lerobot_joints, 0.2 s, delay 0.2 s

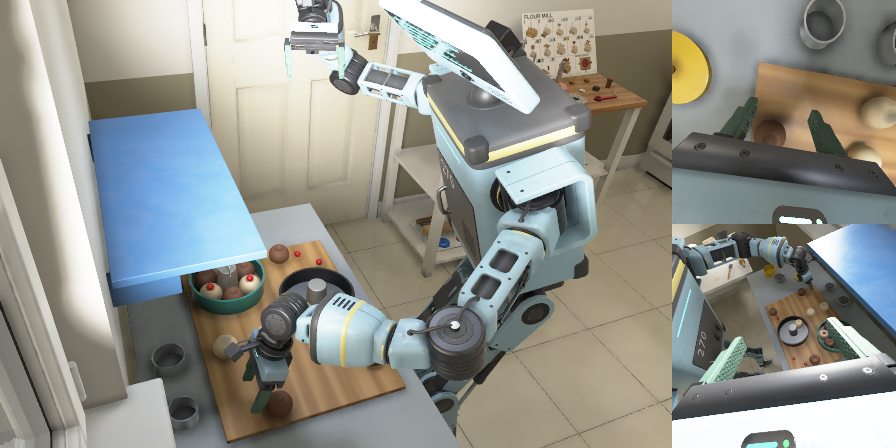R joints 95 48 -27 104 -58 93 -22, 420 -195 520, 3 82 -57, 100 -3 1, 110. L joints 85 48 -79 82 -118 68 46, 599 350 79, 31 5 -95, 17 -99 0, 70. Torso joints 465. Base. Camera 611 1079 1052, -16 -78 -60, -99 16 6
{"right_j1.pos": 94.7, "right_j2.pos": 47.9, "right_j3.pos": -26.7, "right_j4.pos": 103.6, "right_j5.pos": -58.4, "right_j6.pos": 93.4, "right_j7.pos": -21.8, "right_grip.pos": 100, "left_j1.pos": 85.1, "left_j2.pos": 48.4, "left_j3.pos": -78.5, "left_j4.pos": 82.1, "left_j5.pos": -117.9, "left_j6.pos": 68.4, "left_j7.pos": 46.3, "left_grip.pos": 63, "t1.pos": 465.0, "forward.pos": 0.0, "left.pos": 0.0, "turn_left.pos": 0.0}

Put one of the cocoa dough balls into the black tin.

{"right_j1.pos": 94.7, "right_j2.pos": 47.9, "right_j3.pos": -26.7, "right_j4.pos": 103.8, "right_j5.pos": -58.4, "right_j6.pos": 93.3, "right_j7.pos": -21.7, "right_grip.pos": 100, "left_j1.pos": 84.2, "left_j2.pos": 51.9, "left_j3.pos": -78.6, "left_j4.pos": 88.1, "left_j5.pos": -118.1, "left_j6.pos": 68.5, "left_j7.pos": 45.9, "left_grip.pos": 63, "t1.pos": 465.0, "forward.pos": -0.2, "left.pos": -0.1, "turn_left.pos": 0.0}
